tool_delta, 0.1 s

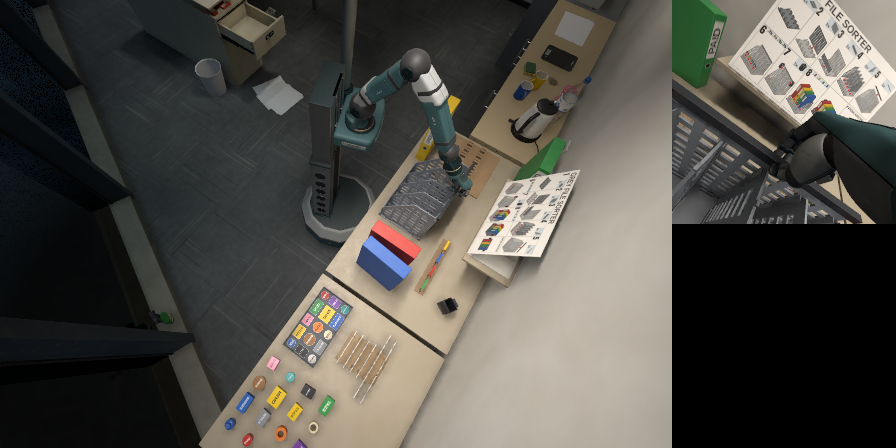R 572 1208 638, 4 100 1, 76 -3 -64, 6, tips 16 36 124, 22 56 125, 5 58 124. Base. Camera 2286, 3 93 36, 100 -3 0

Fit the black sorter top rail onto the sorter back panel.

R499500506499499500494t501516494i499491497m500494498 B500500500
